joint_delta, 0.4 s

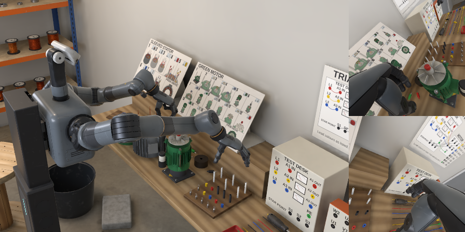R joints -17 123 5 110 82 -46 65, 558 -484 294, -1 0 -100, 88 -48 -1, 96, tips 17 -13 122, 29 106 123, 6 107 125, -18 107 121. L joints 51 35 -41 119 45 -90 40, 541 -8 274, -1 1 -100, -85 53 1, 33, tips 17 -22 124, 26 -71 125, 6 -71 124, -13 -40 67. Torso joints 660. Base. Camera -411 -1593 1292, 47 74 -48, 85 -53 0

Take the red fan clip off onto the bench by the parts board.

R500500500500501500499500i500500500r500500500 L589372420362455535530500t500500500i500500500m500499500r500500500 B500500500
